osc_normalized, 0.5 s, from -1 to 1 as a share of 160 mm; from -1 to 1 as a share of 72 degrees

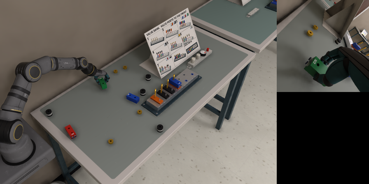R 649 103 46, 0 0 -100, 92 -40 0, 24, tips 12 22 104, 20 58 105, 7 59 104. Base. Camera -71 -867 1173, 51 48 -71, 68 -73 0

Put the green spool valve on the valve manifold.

[-0.389, -0.558, 0.420, 0.004, 0.001, 0.321, 0.78, 0.000, 0.000, 0.000, 0.000, 0.000, 0.000, 0.000, 0.000, 0.000, 0.000, 0.000, 0.000]
